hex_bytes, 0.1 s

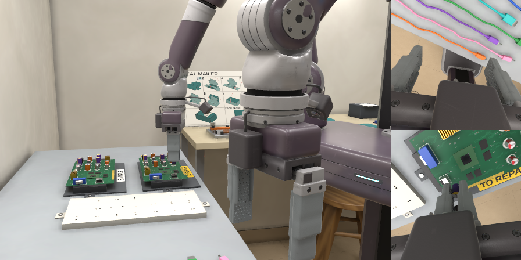R -56 256 949, 0 100 -2, 8 1 100, 11. L 82 187 385, 0 100 0, -48 0 88, 94. Base. Camera 319, 0 19 98, 100 0 0

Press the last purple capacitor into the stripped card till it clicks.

81D8EC800800807599FFF800800800800800800000800800800
